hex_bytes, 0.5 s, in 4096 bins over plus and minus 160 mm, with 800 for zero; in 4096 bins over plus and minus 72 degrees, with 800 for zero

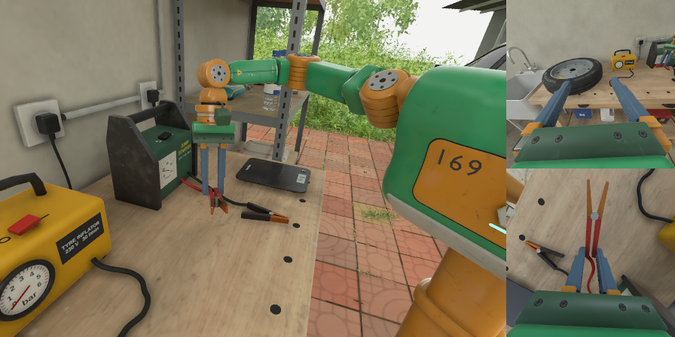R -58 293 487, 5 97 -24, -97 0 -23, 20. L 308 66 -95, -97 16 16, 16 5 99, 80. Camera 404, 4 44 90, 100 -9 0

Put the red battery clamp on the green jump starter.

6648CB54669F81CD0FDF68028058047FF800800000
